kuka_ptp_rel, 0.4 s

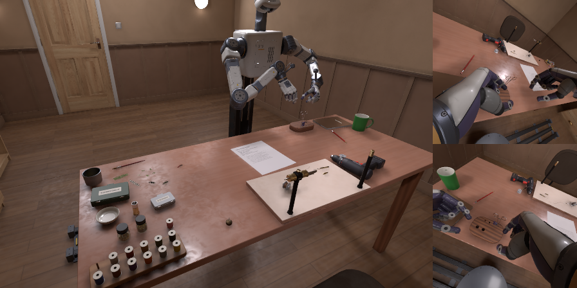R joints 43 14 -75 132 20 -104 97, 336 75 184, -14 34 -93, 99 0 -14, 17, tips 15 24 124, 15 69 125, 6 43 74, -10 40 66, -22 39 60. L joints -46 66 8 130 113 -19 11, 334 195 174, -6 -91 -42, -99 0 14, 17, tips 15 -24 124, 15 -69 126, 6 -43 75, -10 -40 66, -22 -39 60. Torso joints 724. Base. Camera 1434 -1004 660, -79 40 -47, 45 89 1

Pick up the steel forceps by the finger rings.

R: PTP_REL {A1 1.83, A2 0.30, A3 2.70, A4 -7.34, A5 2.70, A6 4.84, A7 -4.63}
R: GRIP(16.9)
L: PTP_REL {A1 22.01, A2 -0.83, A3 -19.20, A4 -6.75, A5 -3.40, A6 -0.13, A7 4.98}
L: GRIP(16.6)
SET_base({forward 0.0, left -0.3, turn_left 0.01})
